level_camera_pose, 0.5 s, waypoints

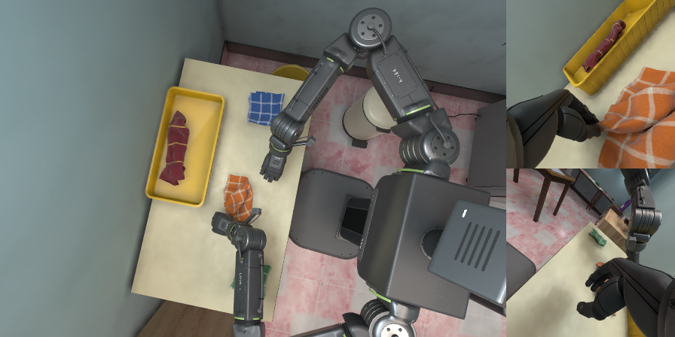R 73 902 68, 0 100 0, -29 0 -96, 27, tips 13 19 105, 17 59 105, 3 59 105, -10 59 102, -23 62 92. L -96 959 -91, 0 100 0, 94 0 -34, 0, tips 12 -31 106, 18 -41 105, 3 -40 106, -10 -38 102, -23 -40 92. Base. Camera 995, 0 100 8, 100 0 0
R518726267500600500471500404027t500500500i500500500m500500500r500500500l500500500 L476740227500600500594500466000t500500500i500500500m500500500r500500500l500500500 B500500500

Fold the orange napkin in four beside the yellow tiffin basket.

R517726264500600500471500404021t500505499i500497500m500499500r500498500l500497500 L475738228500600499592500460000t505466483i498518491m501510494
